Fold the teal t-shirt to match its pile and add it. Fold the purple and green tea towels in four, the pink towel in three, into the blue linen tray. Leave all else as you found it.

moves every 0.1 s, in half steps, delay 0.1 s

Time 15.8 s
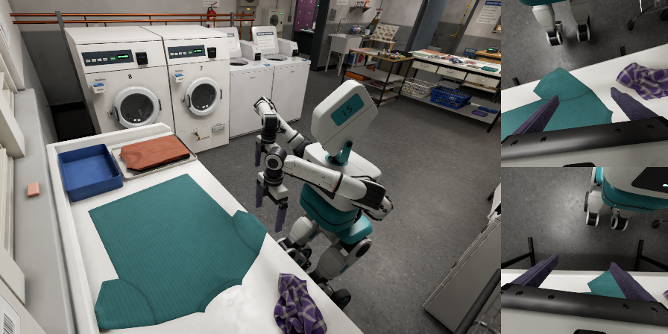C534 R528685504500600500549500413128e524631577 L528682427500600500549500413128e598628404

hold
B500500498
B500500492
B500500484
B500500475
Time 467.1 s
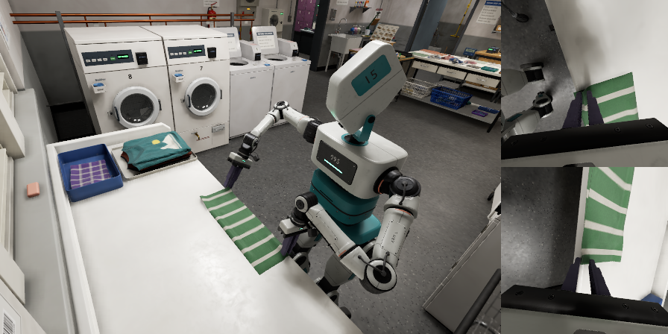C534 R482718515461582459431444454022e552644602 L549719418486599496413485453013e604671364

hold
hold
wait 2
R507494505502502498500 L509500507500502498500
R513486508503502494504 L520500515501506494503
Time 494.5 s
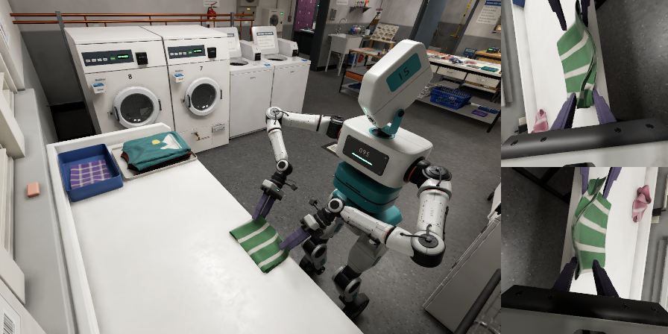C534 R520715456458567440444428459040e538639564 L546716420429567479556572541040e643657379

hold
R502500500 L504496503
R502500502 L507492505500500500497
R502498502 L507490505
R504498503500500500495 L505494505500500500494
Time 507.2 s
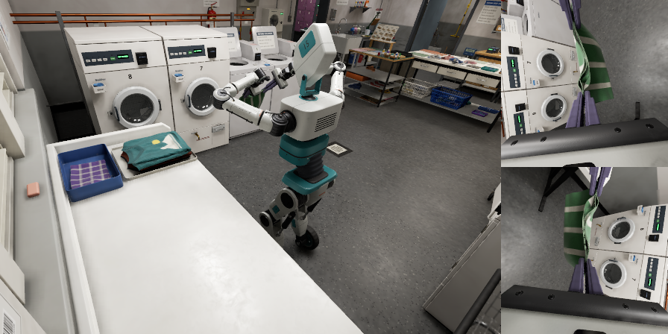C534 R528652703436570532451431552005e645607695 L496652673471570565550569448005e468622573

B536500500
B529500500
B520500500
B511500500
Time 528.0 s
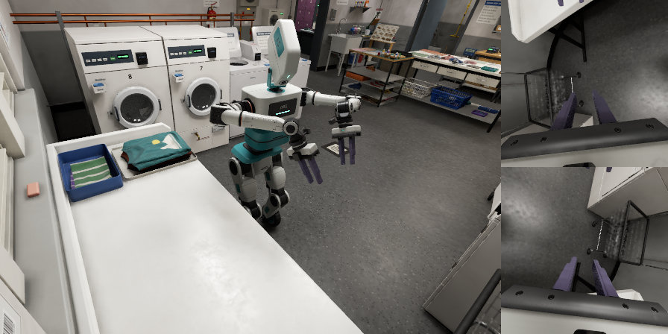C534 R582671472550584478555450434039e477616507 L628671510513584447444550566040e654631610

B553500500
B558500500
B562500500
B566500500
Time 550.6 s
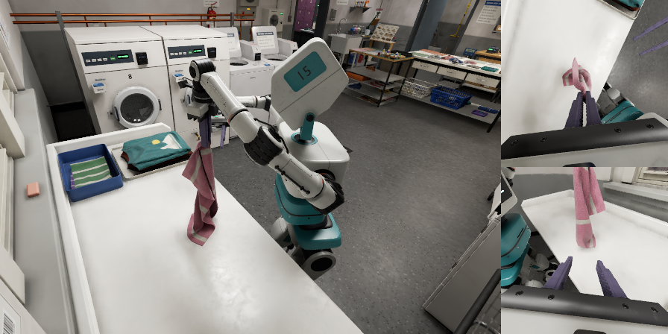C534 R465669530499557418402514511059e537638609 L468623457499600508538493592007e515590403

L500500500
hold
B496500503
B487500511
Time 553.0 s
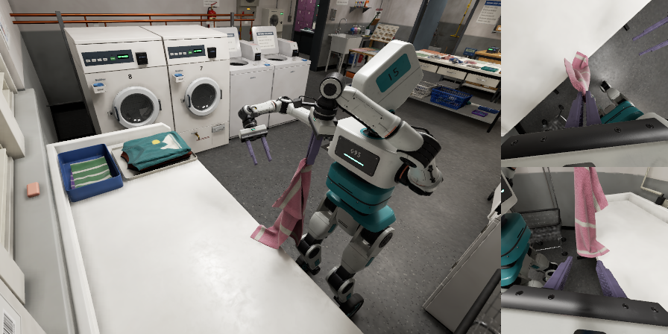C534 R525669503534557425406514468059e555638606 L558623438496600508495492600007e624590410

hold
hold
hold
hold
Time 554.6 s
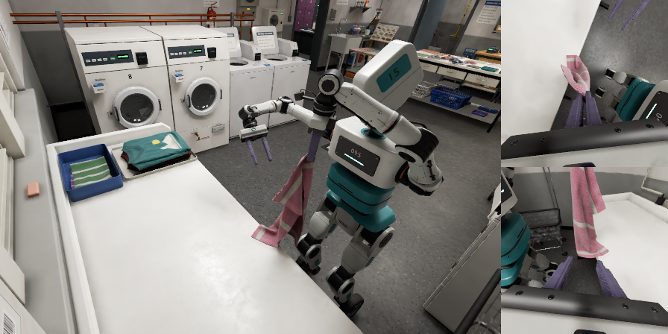C534 R525669503534557425406514468059e555638606 L560622442499600505538496592007e624587414

L503498508498528500500
L503498506498528500500
L503498508498528500500
L503498508498528500500
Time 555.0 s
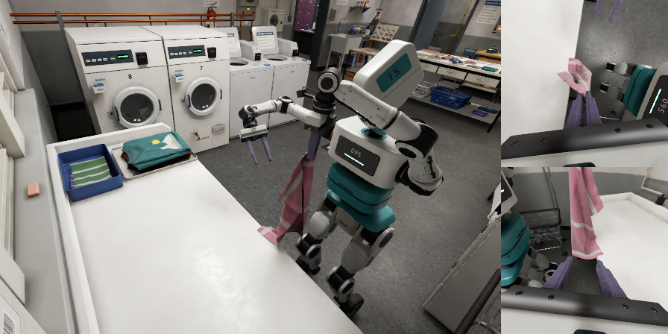C534 R525669503534557425406514468059e555638606 L561622444500600503559498581007e624586417

L503498508498528502500e503494508
L503500508498530502500e507490511
L503498508498530500500e503492510
L503498508498528500500
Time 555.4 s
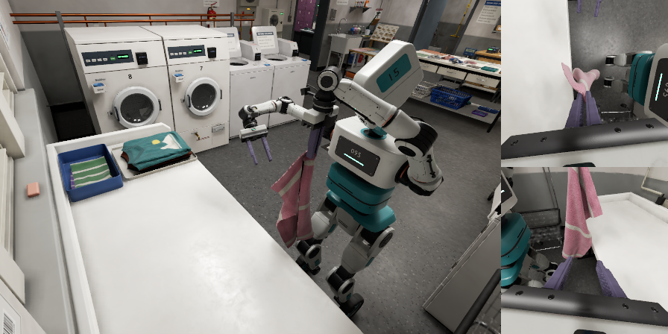C534 R525669503534557425406514468059e555639606 L561622446500600501575499566007e624585418

L501498504498522500500
L502500502500516500500
L502500502500508500500
hold
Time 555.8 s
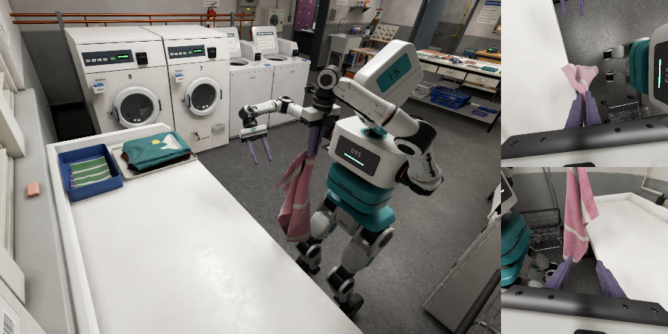C534 R525669503534557425406514468059e555638606 L562621447500600500585500552007e624585419

L500498500
hold
hold
hold
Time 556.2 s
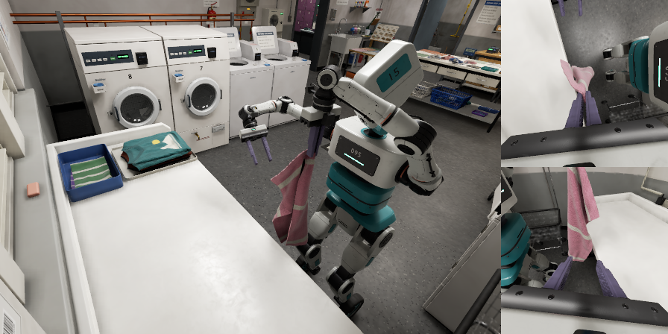C534 R525669503534557425406514468059e555638606 L562621447500600500586500551007e624585419

hold
hold
hold
hold
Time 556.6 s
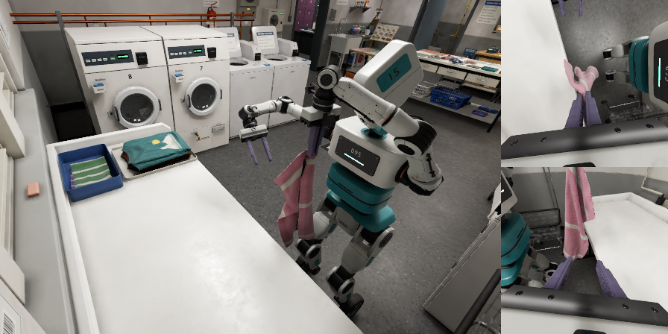C534 R525669503534557425406514468059e555638606 L562621447500600500586500551007e624585419

hold
hold
hold
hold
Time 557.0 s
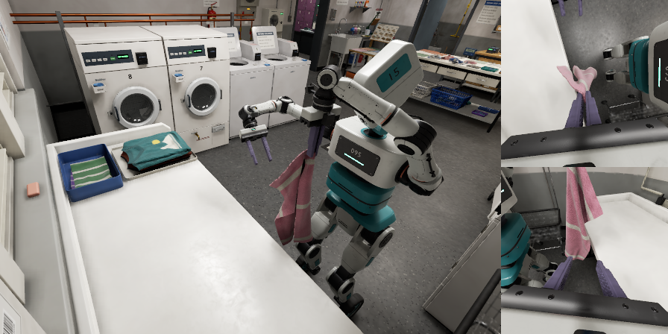C534 R525669503534557425406514468059e555638606 L562621447500600500586500551007e624585419

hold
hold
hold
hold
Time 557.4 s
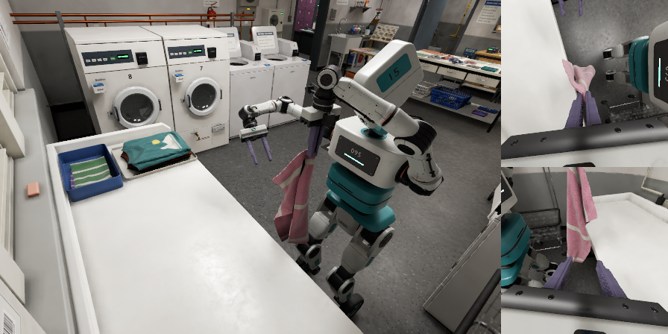C534 R525669503534557425406514468059e555638606 L562621447500600500586500551007e624585419

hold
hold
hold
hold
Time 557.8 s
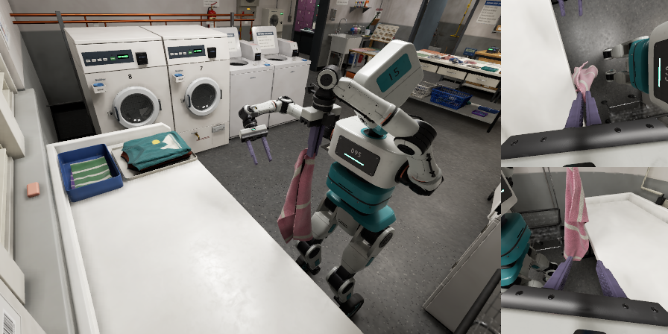C534 R525669503534557425406514468059e555638606 L562621447500600500586500551007e624585419

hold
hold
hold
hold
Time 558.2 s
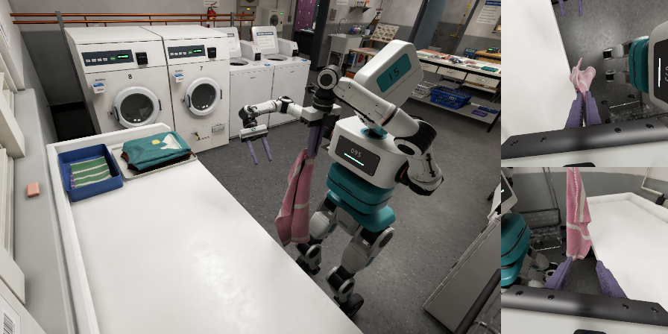C534 R525669503534557425406514468059e555638606 L562621447500600500586500551007e624585419

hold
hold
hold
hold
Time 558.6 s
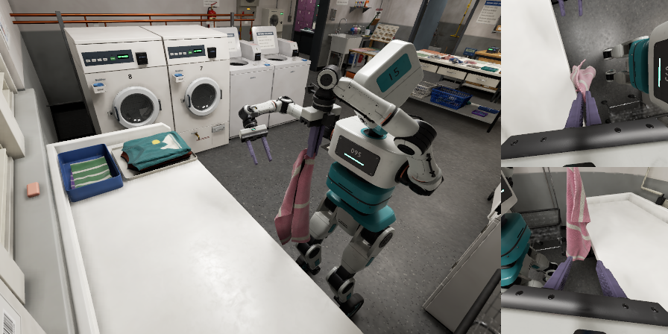C534 R525669503534557425406514468059e555638606 L562621447500600500586500551007e624585419

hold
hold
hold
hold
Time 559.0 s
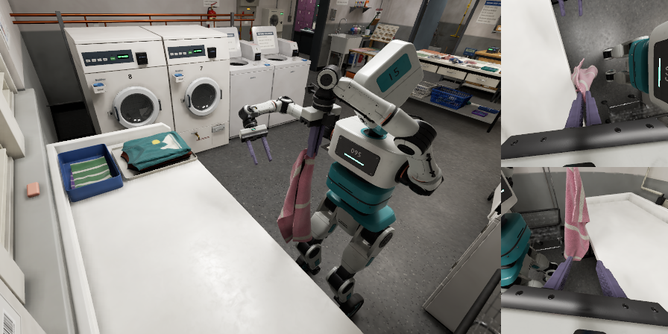C534 R525669503534557425406514468059e555638606 L562621447500600500586500551007e624585419

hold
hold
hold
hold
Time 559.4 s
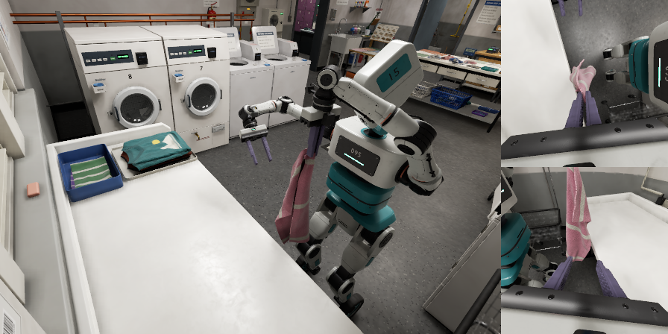C534 R525669503534557425406514468059e555638606 L562621447500600500586500551007e624585419

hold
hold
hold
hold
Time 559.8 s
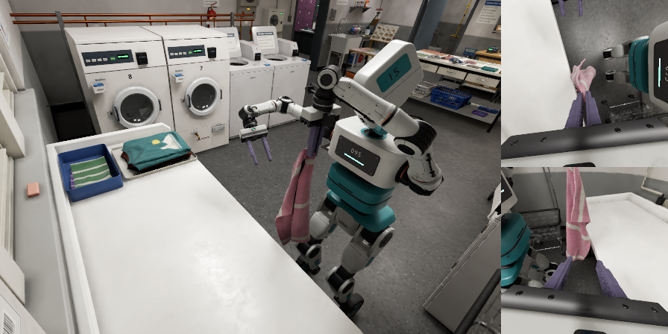C534 R525669503534557425406514468059e555638606 L562621447500600500586500551007e624585419

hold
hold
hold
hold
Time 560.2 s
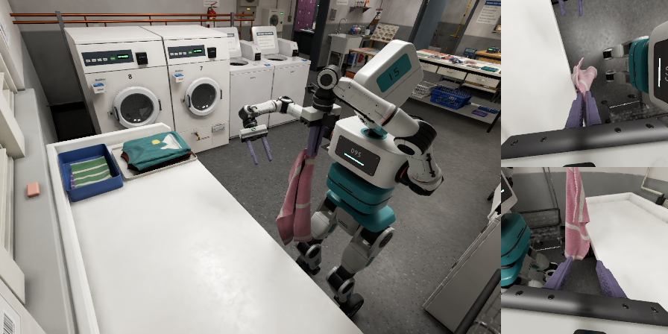C534 R525669503534557425406514468059e555638606 L562621447500600500586500551007e624585419

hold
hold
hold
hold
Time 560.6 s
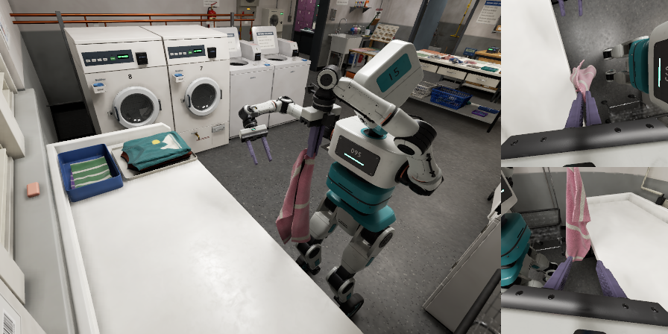C534 R525669503534557425406514468059e555638606 L562621447500600500586500551007e624585419

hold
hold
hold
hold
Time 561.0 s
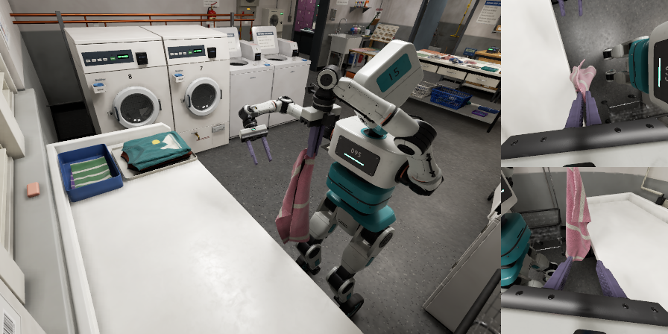C534 R525669503534557425406514468059e555638606 L562621447500600500586500551007e624585419

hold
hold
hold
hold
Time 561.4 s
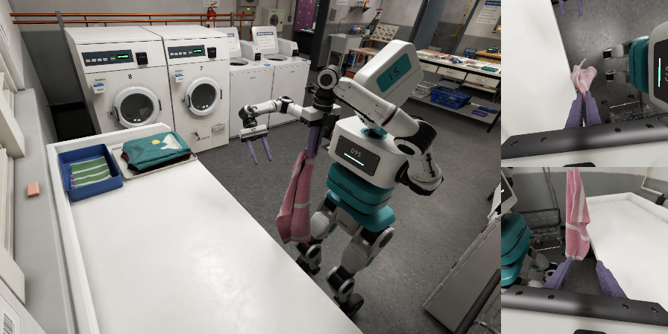C534 R525669503534557425406514468059e555638606 L562621447500600500586500551007e624585419

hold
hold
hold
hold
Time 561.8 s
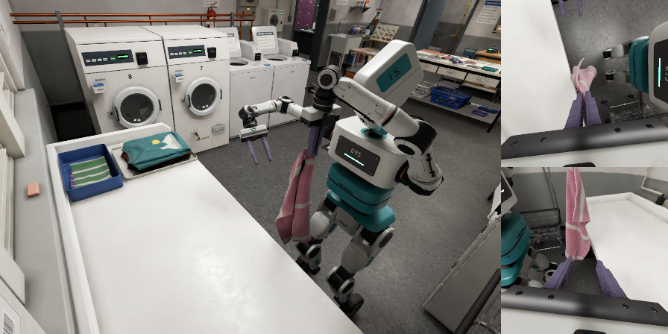C534 R525669503534557425406514468059e555638606 L562621447500600500586500551007e624585419

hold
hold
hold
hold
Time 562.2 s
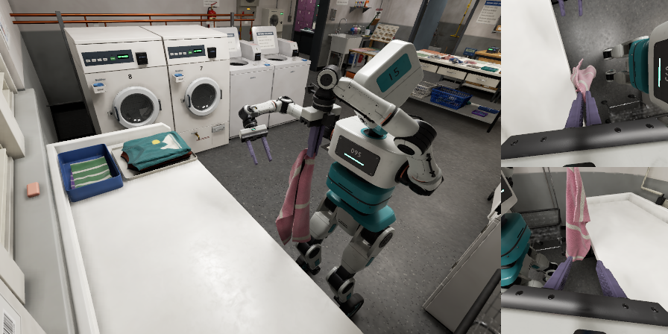C534 R525669503534557425406514468059e555638606 L562621447500600500586500551007e624585419

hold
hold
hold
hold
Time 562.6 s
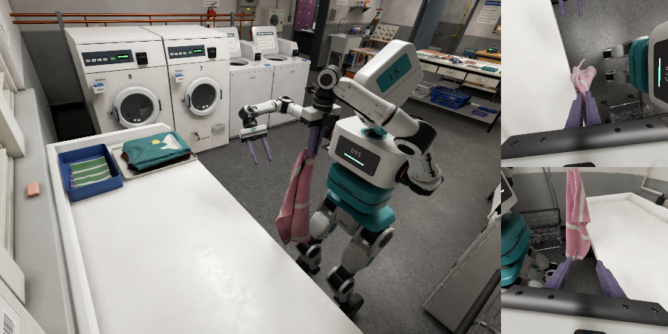C534 R525669503534557425406514468059e555638606 L562621447500600500586500551007e624585419

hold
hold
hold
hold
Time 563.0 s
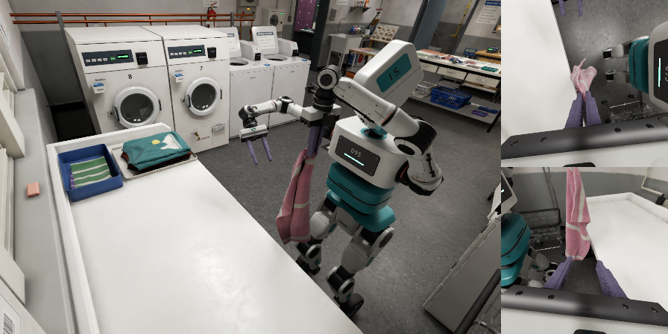C534 R525669503534557425406514468059e555638606 L562621447500600500586500551007e624585419

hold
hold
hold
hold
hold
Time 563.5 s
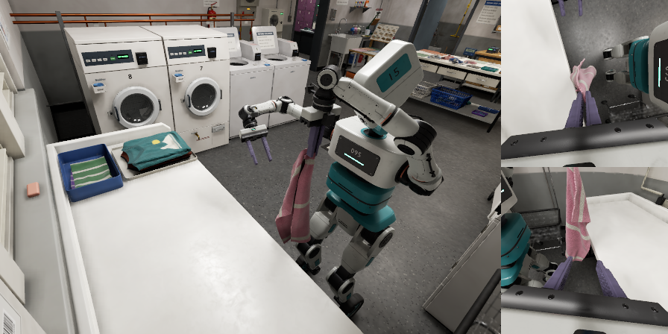C534 R525669503534557425406514468059e555638606 L562621447500600500586500551007e624585419

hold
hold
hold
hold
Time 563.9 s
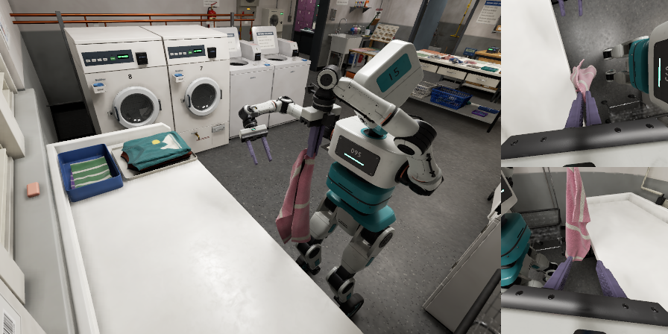C534 R525669503534557425406514468059e555638606 L562621447500600500586500551007e624585419

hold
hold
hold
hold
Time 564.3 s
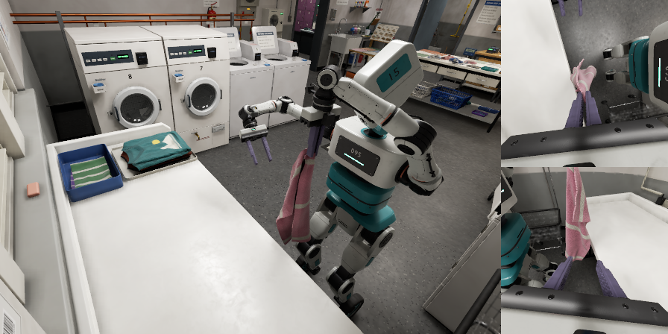C534 R525669503534557425406514468059e555638606 L562621447500600500586500551007e624585419

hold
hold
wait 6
R513488494498502502500
R526476485496504501497
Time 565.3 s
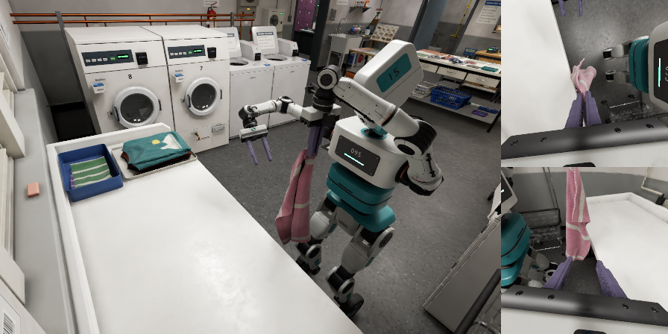C534 R525669503534557425406514468059e555638606 L562621447500600500586500551007e624585419

R540466477494508503500
R547462470489510505500
R547464466489510505500
R546470462489510505500
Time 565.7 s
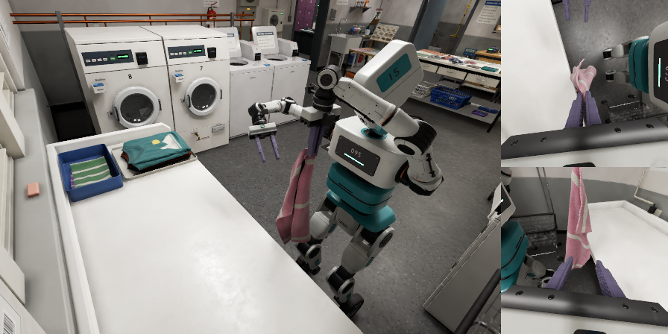C534 R534661497528553420404509473056e560640610 L562621447500600500586500551007e624585419

R542476459489510505500
R538480461489510505496
R532486458489510505500
R528490457489510505500
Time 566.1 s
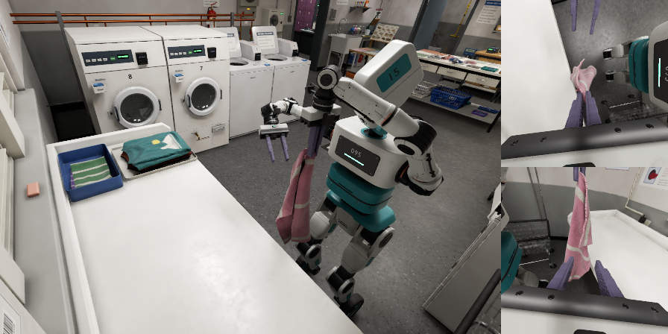C534 R543656489519548414402504481052e563642612 L562621447500600500586500551007e624585419

R528494455490510503500
R526498455492508503500
R521504452494504503500
R515512450498502502497
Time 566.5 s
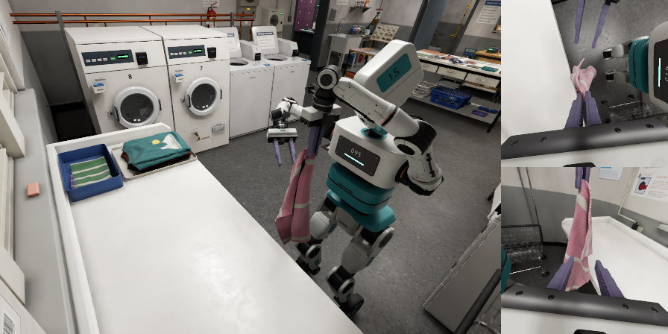C534 R549655479512543410401500487052e561641611 L562621447500600500586500551007e624585419

R509522447500500500497
R505528448500500500497
R500526456
R498522467e474484472
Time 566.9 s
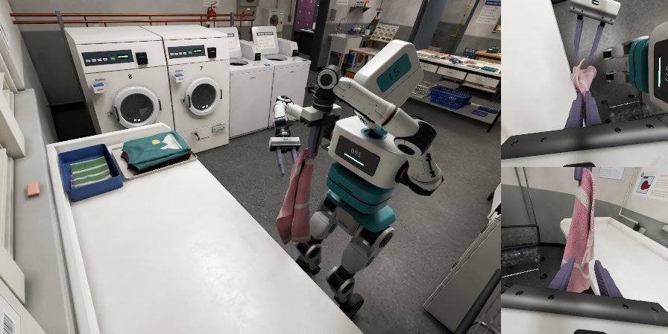C534 R551660467512543410401500487049e552637604 L562621447500600500586500551007e624585419

R498512484e488490488
Re498496500
hold
hold
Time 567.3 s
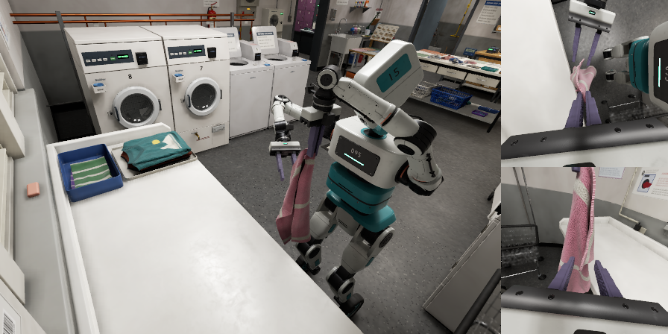C534 R551662464511542410401500487049e549635600 L562621447500600500586500551007e624585419

hold
hold
hold
R498500500
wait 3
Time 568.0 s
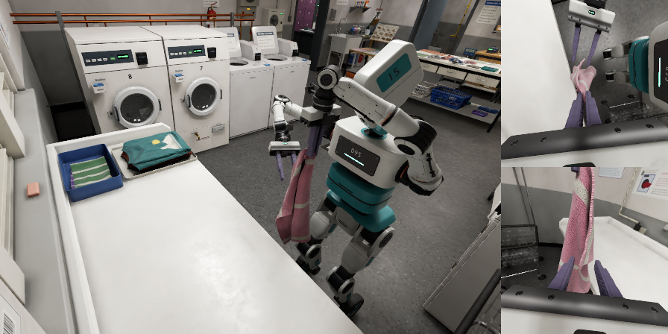C534 R550662464511542410401500487049e549635600 L562621447500600500586500551007e624585419

hold
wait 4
R503502494500500500496
R503506490500500500486
R504508488
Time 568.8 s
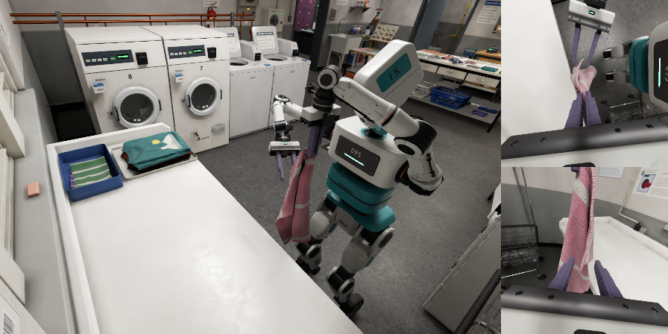C534 R550663464511542410401500487049e548635599 L562621447500600500586500551007e624585419

R504504488
R503502492
hold
hold
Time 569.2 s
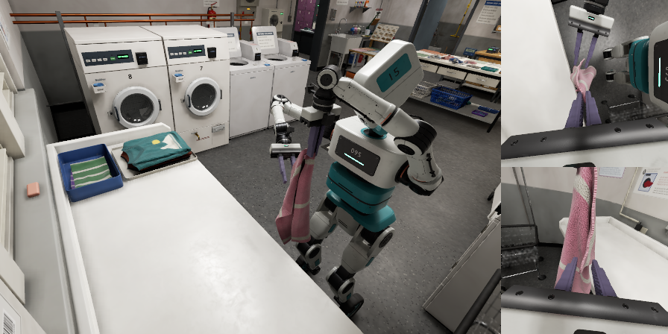C534 R551664462512543410401500487035e547634597 L562621447500600500586500551007e624585419

R500500502498500500485
hold
hold
hold
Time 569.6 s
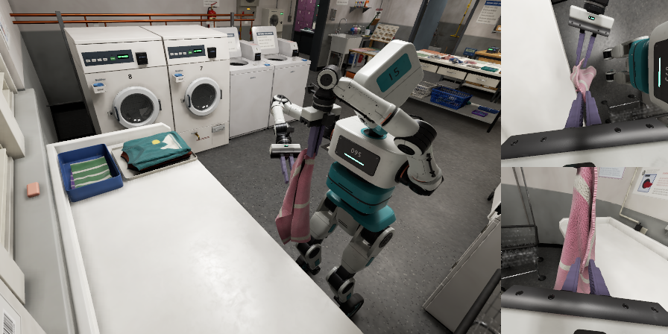C534 R551664462511542410401500487020e547634598 L562621447500600500586500551007e624585419

R500500498500500500480
hold
hold
hold
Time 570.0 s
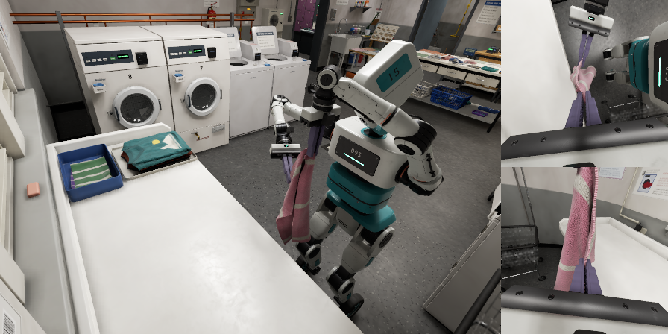C534 R551664462512542410401500487003e547634597 L562621447500600500586500551007e624585419

hold
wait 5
R493494509506498501500
R485486520512496504500 L500500498502500502500
R480476529517492506500 L503500496504498503500
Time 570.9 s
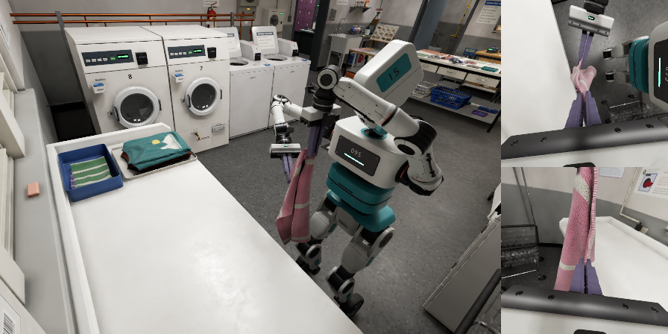C534 R551663462512543411401500487003e547634598 L562621447500600500586500551007e624585419

R477470533521490509500 L505500497504498503500
R475468535523488509500 L505500497504498503500
R475468533523488509500 L505498495504496503500
R480466529523488509500 L505498495
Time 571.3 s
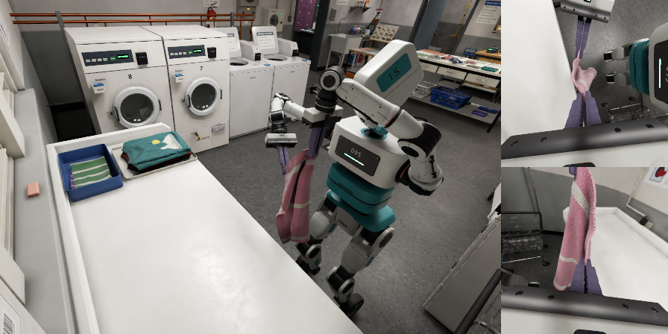C534 R546658469515556419402496480003e547631598 L562621446498600503585500553007e626585416

R482464526523490509500 L505500495504498503500
R485464522525490510500e487452466 L505500495506498503500
R488464516525488510500 L503500494
R490462513525488510500 L503500494502498500500
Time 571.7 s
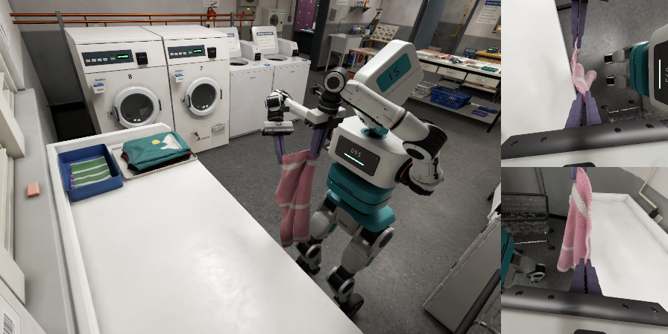C534 R542650475517571431404494471003e545624592 L563621445496600505584500555007e628585413

R492462511527488510500 L505500495502498502500
R493462509527488510500 L505500495502498502500
R493460507527488512500 L505498493
R493460509527486512500 L505500495502498500500
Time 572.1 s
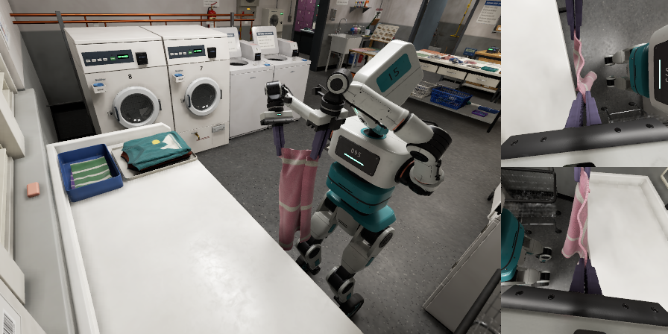C534 R540641478517584448408494461003e542613582 L564621444495600507583501556007e630585410

R495458507527486510500 L505500495504498501500
R497456506527488510500 L505500493
R495456503529488512500 L505498491502498502500
R495456503529488512500e518446432 L505498493502498502500
